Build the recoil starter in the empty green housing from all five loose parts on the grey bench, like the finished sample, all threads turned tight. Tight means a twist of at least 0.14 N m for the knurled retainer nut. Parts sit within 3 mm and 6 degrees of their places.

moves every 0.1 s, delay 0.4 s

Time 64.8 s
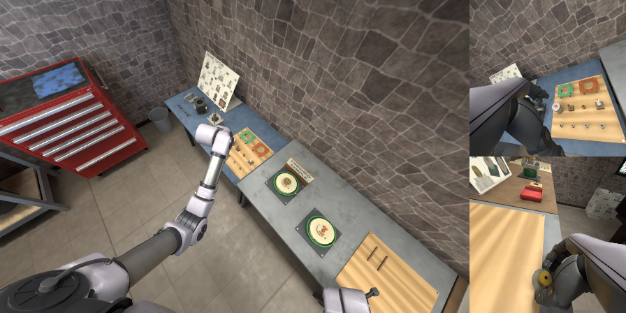C560 R625719199528593524534513407040t515520625i523574626m505574625r489540567l473537559e561641150 L487663363500600500464500407096t515512623i526395624m505394625r484394622l460398603e462642267

Rt500505500i499494500m500495500
Rt500505500i499493500m500495500
Rt500500499i500498500m500495500
Ri500499499m500495500
Rt501508498i500495498m500498499r500500499
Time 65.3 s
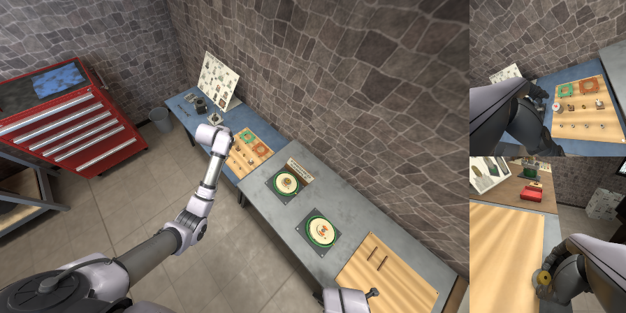C560 R625719199528593524534513407024t515527625i522565626m505567625r489540567l473537559e561641149 L487663363500600500464500407096t515512623i526395624m505394625r484394622l460398603e462642267

Rt501514497i499493498m500498498r500500497l500500498
Rt501515497m500498498
R500498500499500500500t501512497i499493498m500496498r500500497l500500497
R501485500498496500500i499492498r500500497
R501470502497491499500r500500497l500500498
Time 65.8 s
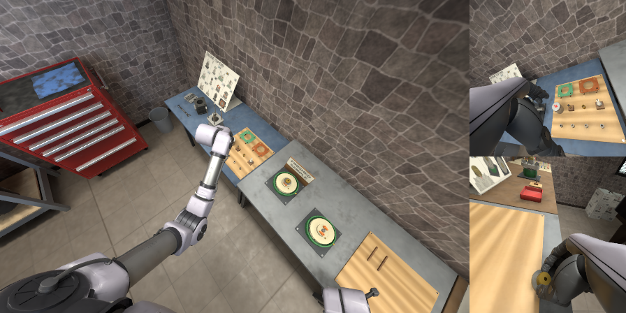C560 R625719199528593524534513407021t515527624i522563625m505562626r489540566l473537559e561641149 L487663363500600500464500407096t515512623i526395624m505394625r484394622l460398603e462642267

R499459506494484498500r500500497l500500498
R497457514491477498500
R494468525489471498500t502513497i499491498m500494498r500501497l500500498
R493483534488467497500t502514496i499490497l500501498
R489495541488464497500t502515496m500493497r500501497l500501498
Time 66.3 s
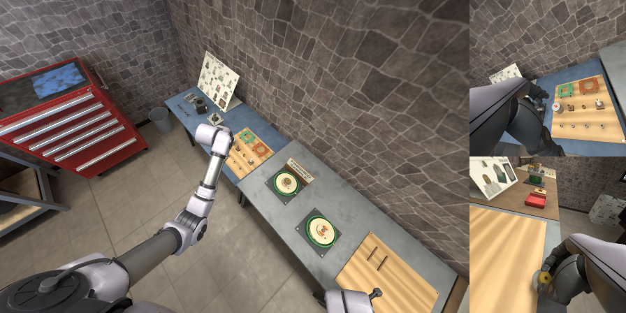C560 R625712200527594523542510410019t515529624i522563626m505564625r489540561l473537556e562639147 L487663363500600500464500407096t515512623i526395624m505394625r484394622l460398603e462642267

R489499543489463498500r500501498l500501498
R489500544489461498500
R489500544490461499500m500494498r500501499l500501499
R489501544491461499500
R490500545492461500500
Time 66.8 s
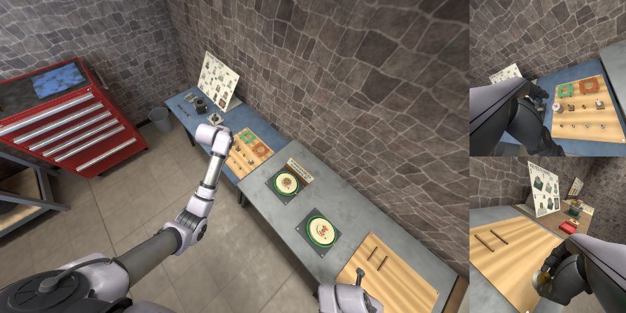C560 R622700213521596517579494439019t515529624i522562626m505563625r488541558l473538553e557641147 L487663363500600500464500407096t515512623i526395624m505394625r484394622l460398603e462642267

R489500545492461501500r500501500l500501499
R489500544493461501500
R489500545493460502500
R490500545494460503500
R490500545495460504500
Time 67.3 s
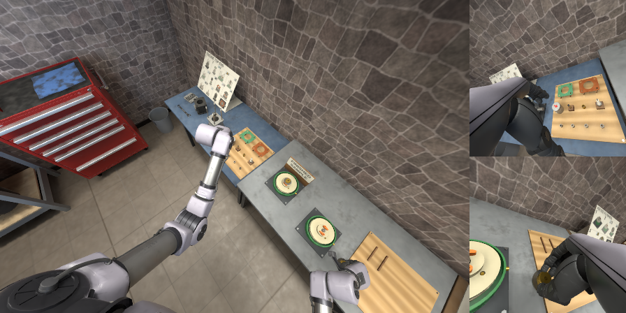C560 R616701237512599510598487512018t514529624i522562626m505563625r488542556l472539551e550646155 L487663363500600500464500407096t515512623i526395624m505394625r484394622l460398603e462642267

R490500542496462504500
R491499536497468504500
R494499527498477503500
R497500514499487502500
hold
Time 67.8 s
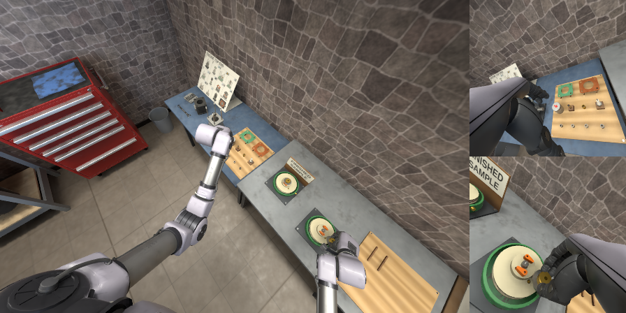C560 R610701257504600503572495569019t514529624i522562626m505563625r488543556l472540551e554650166 L487663363500600500464500407096t515512623i526395624m505394625r484394622l460398603e462642267

hold
hold
hold
hold
R499502501
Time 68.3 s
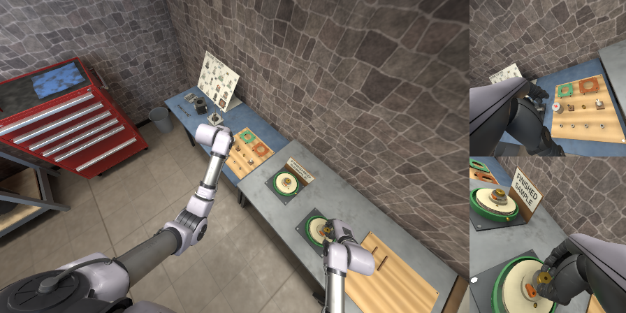C560 R607701268500600500544500590018t514529624i522562626m505563625r488543556l472540551e560650174 L487663363500600500464500407096t515512623i526395624m505394625r484394622l460398603e462642267

R499504501t503516496
R499504501
R500504500
R500505500
R500507500
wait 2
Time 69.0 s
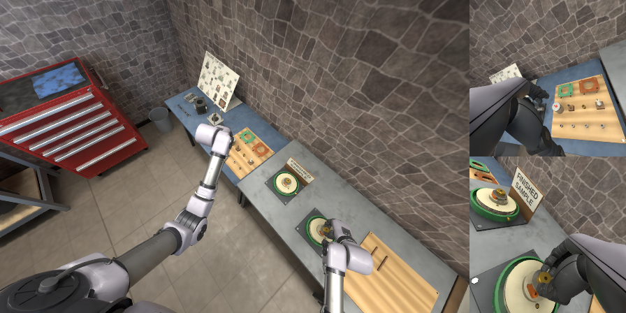C560 R607702268500600500544500590018t515529624i522562626m505563625r488543556l472540551e559651174 L487663363500600500464500407096t515512623i526395624m505394625r484394622l460398603e462642267

hold
R500501501500522500500
R500501501500544500500
R500501501500555500500
R501501501500556500500
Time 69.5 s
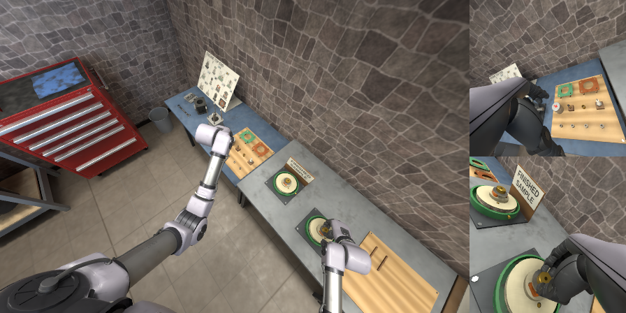C560 R607704268500600500544500590018t515529625i522562626m505563625r488543556l472540551e559651175 L487663363500600500464500407096t515512623i526395624m505394625r484394622l460398603e462642267

R501501501500557499500
R501501500499556499500
R501501500499555500500
R501501500499556500500
R501501499499557500500
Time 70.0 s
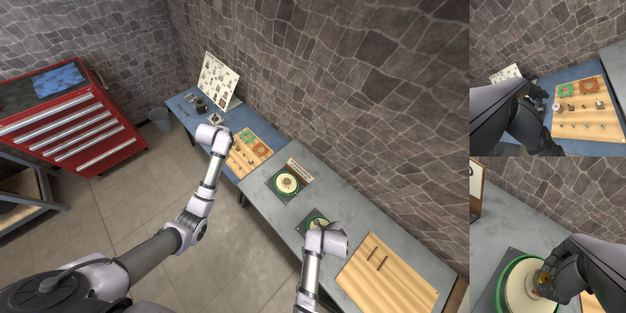C560 R608704269499600501590501543018t515529625i522562626m505563625r488543556l472540551e545654186 L487663363500600500464500407096t515512623i526395624m505394625r484394622l460398603e462642267

R501501499499557500500
R500501499499557500500
R500500499499553500500
R500500499499534500500
R500500499
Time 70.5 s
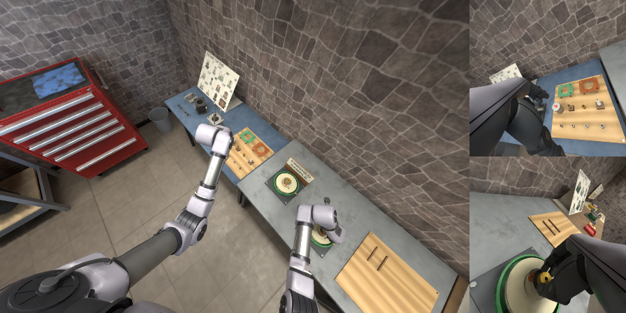C560 R608704268499600502580501440018t514529625i522562626m505563625r488543556l472540551e545652210 L487663363500600500464500407096t515512623i526395624m505394625r484394622l460398603e462642267

R500500499499503501500
hold
hold
hold
hold
